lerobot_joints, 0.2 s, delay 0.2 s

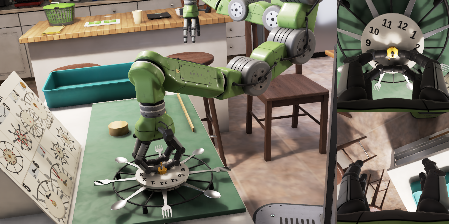R joints 32 19 69 30 107 163 -15, 516 -465 985, 0 0 -100, 0 100 0, 126, tips 18 -74 147, 18 74 147, -18 74 147, -18 -74 147. L joints 45 13 47 52 57 -145 -131, 431 553 865, 0 1 -100, 80 60 0, 19, tips 19 17 130, 18 -19 131, -18 -6 130, -18 6 130. Torso joints 672. Base. Camera 170 1389 1362, 24 -90 -37, -97 -23 -8
{"right_j1.pos": 31.7, "right_j2.pos": 18.5, "right_j3.pos": 69.0, "right_j4.pos": 30.3, "right_j5.pos": 107.1, "right_j6.pos": 162.6, "right_j7.pos": -14.6, "right_grip.pos": 100, "right_thumb_x.pos": 18.4, "right_thumb_y.pos": -73.9, "right_thumb_z.pos": 146.7, "right_index_x.pos": 18.4, "right_index_y.pos": 73.7, "right_index_z.pos": 146.7, "right_middle_x.pos": -18.4, "right_middle_y.pos": 73.7, "right_middle_z.pos": 146.7, "right_ring_x.pos": -18.4, "right_ring_y.pos": -73.7, "right_ring_z.pos": 146.7, "left_j1.pos": 45.4, "left_j2.pos": 12.7, "left_j3.pos": 46.6, "left_j4.pos": 52.1, "left_j5.pos": 57.0, "left_j6.pos": -144.5, "left_j7.pos": -131.1, "left_grip.pos": 15, "left_thumb_x.pos": 19.4, "left_thumb_y.pos": 16.6, "left_thumb_z.pos": 130.4, "left_index_x.pos": 18.4, "left_index_y.pos": -18.5, "left_index_z.pos": 130.8, "left_middle_x.pos": -18.4, "left_middle_y.pos": -5.8, "left_middle_z.pos": 129.5, "left_ring_x.pos": -18.4, "left_ring_y.pos": 5.8, "left_ring_z.pos": 129.6, "t1.pos": 671.6, "forward.pos": 0.0, "left.pos": 0.0, "turn_left.pos": 0.0}

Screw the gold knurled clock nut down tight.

{"right_j1.pos": 31.7, "right_j2.pos": 18.5, "right_j3.pos": 69.1, "right_j4.pos": 30.2, "right_j5.pos": 107.1, "right_j6.pos": 162.6, "right_j7.pos": -14.6, "right_grip.pos": 100, "right_thumb_x.pos": 18.4, "right_thumb_y.pos": -73.8, "right_thumb_z.pos": 146.7, "right_index_x.pos": 18.4, "right_index_y.pos": 73.6, "right_index_z.pos": 146.7, "right_middle_x.pos": -18.4, "right_middle_y.pos": 73.6, "right_middle_z.pos": 146.7, "right_ring_x.pos": -18.4, "right_ring_y.pos": -73.6, "right_ring_z.pos": 146.7, "left_j1.pos": 45.4, "left_j2.pos": 12.7, "left_j3.pos": 46.8, "left_j4.pos": 52.1, "left_j5.pos": 57.4, "left_j6.pos": -145.0, "left_j7.pos": -132.0, "left_grip.pos": 3, "left_thumb_x.pos": 18.5, "left_thumb_y.pos": 4.3, "left_thumb_z.pos": 123.6, "left_index_x.pos": 17.4, "left_index_y.pos": -0.1, "left_index_z.pos": 121.4, "left_middle_x.pos": -18.4, "left_middle_y.pos": 9.5, "left_middle_z.pos": 118.9, "left_ring_x.pos": -18.4, "left_ring_y.pos": -9.6, "left_ring_z.pos": 118.9, "t1.pos": 671.5, "forward.pos": -0.1, "left.pos": 0.0, "turn_left.pos": 0.0}
